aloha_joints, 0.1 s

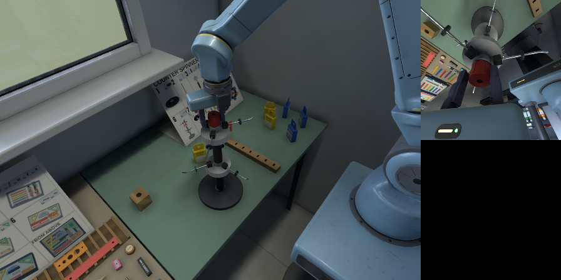R joints 3 23 21 115 -26 52 -140, 484 105 332, 0 0 -100, -47 -88 0, 41. Torso joints 575. Base. Camera 126 475 738, 54 -49 -69, -73 -68 -8
[0.050, 0.394, 0.372, 1.999, -0.446, 0.914, -2.449, 0.57, 0.575, 0.000, 0.000, 0.000]

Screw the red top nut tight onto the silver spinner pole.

[0.052, 0.394, 0.371, 1.998, -0.446, 0.914, -2.452, 0.39, 0.575, 0.000, 0.000, 0.000]
